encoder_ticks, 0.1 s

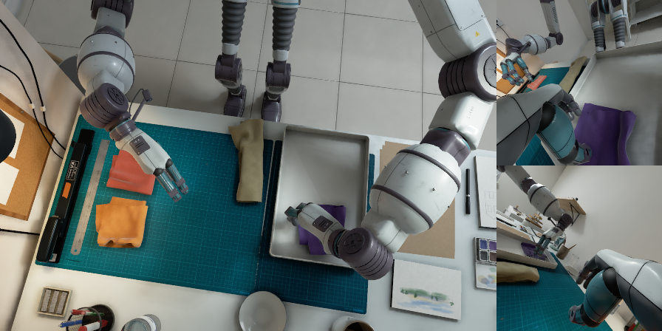R joints 30 29 -9 116 62 -52 -31, 667 -135 118, 36 37 -86, 59 63 51, 50, tips 21 23 153, 30 93 155, 6 93 155. L joints 87 42 -74 75 105 -83 -101, 725 238 47, 8 2 -100, 59 80 7, 67, tips 21 -15 153, 30 -102 155, 5 -102 154. Torso joints 466. Base. Camera 871 78 1038, -29 -3 -96, -14 99 1
2387,2372,1948,3365,2755,1460,1700,50,21,23,153,30,93,155,6,93,155,3037,2530,1202,2900,3243,1099,900,67,21,-15,153,30,-102,155,5,-102,154,466,0,0,2048

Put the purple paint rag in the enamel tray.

2386,2372,1948,3366,2755,1460,1700,50,21,22,153,30,93,155,6,93,155,3034,2526,1200,2895,3238,1098,890,68,21,-14,153,30,-102,155,5,-103,154,466,0,0,2048
